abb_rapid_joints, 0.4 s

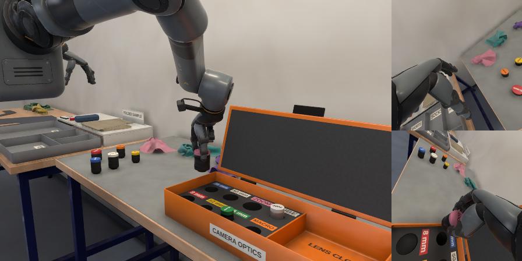R joints 25 99 -52 130 98 -27 -30, 435 -271 147, 1 0 -100, 51 86 1, 38, tips 17 16 123, 26 69 124, 6 70 124, -14 43 56. L joints -29 59 41 135 68 -78 15, 408 455 318, 1 0 -100, -100 1 -1, 96, tips 17 13 122, 29 -106 123, 6 -107 125, -18 -107 121. Torso joints 791. Camera -159 -885 397, 67 71 -21, 73 -68 0
T_ROB_R: MoveAbsJ [24.9,98.6,-51.9,129.7,98.4,-27.5,-29.9], vmax, fine, tool0;
T_ROB_R: g_MoveTo 37.6;
T_ROB_R: Set_thumb [16.7,15.5,123.3];
T_ROB_R: Set_index [25.5,68.9,124.5];
T_ROB_R: Set_middle [5.6,70.4,124.4];
T_ROB_R: Set_ring [-13.6,42.8,56.3];
T_ROB_L: MoveAbsJ [-28.9,58.7,40.5,135.3,67.6,-78.4,14.8], vmax, fine, tool0;
T_ROB_L: g_MoveTo 96.0;
T_ROB_L: Set_thumb [16.9,12.6,122.0];
T_ROB_L: Set_index [29.1,-106.0,123.5];
T_ROB_L: Set_middle [5.6,-106.9,124.6];
T_ROB_L: Set_ring [-18.0,-107.0,121.0];
Set_torso [791.3];

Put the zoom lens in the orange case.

T_ROB_R: MoveAbsJ [20.4,104.3,-47.4,118.5,128.0,-32.5,-60.5], vmax, fine, tool0;
T_ROB_R: g_MoveTo 22.9;
T_ROB_R: Set_thumb [18.2,33.3,120.3];
T_ROB_R: Set_index [24.5,60.0,122.5];
T_ROB_R: Set_middle [5.6,61.7,122.1];
T_ROB_R: Set_ring [-13.4,42.1,56.8];
T_ROB_L: MoveAbsJ [-29.0,58.7,40.6,135.3,67.5,-78.4,14.8], vmax, fine, tool0;
